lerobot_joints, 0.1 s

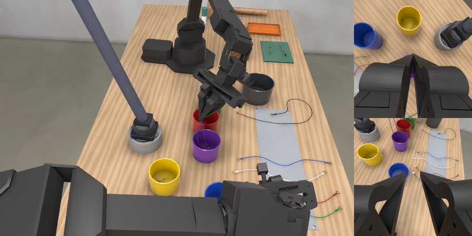R joints 19 -13 122 49 70 69, 297 -238 193, -11 71 -70, 94 31 16, 25. L joints 68 22 76 26 72 110, 170 -27 160, -33 -33 -89, -74 67 2, 0. Camera 212 -594 706, -14 70 -70, 98 19 0
{"right_j1.pos": 18.6, "right_j2.pos": -13.0, "right_j3.pos": 122.2, "right_j4.pos": 48.8, "right_j5.pos": 69.9, "right_j6.pos": 69.3, "right_grip.pos": 37, "left_j1.pos": 67.8, "left_j2.pos": 22.0, "left_j3.pos": 76.1, "left_j4.pos": 26.5, "left_j5.pos": 72.3, "left_j6.pos": 109.8, "left_grip.pos": 0}

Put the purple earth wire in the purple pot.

{"right_j1.pos": 18.6, "right_j2.pos": -13.0, "right_j3.pos": 122.2, "right_j4.pos": 48.8, "right_j5.pos": 69.9, "right_j6.pos": 69.3, "right_grip.pos": 37, "left_j1.pos": 70.7, "left_j2.pos": 24.9, "left_j3.pos": 73.4, "left_j4.pos": 20.5, "left_j5.pos": 73.2, "left_j6.pos": 113.4, "left_grip.pos": 0}
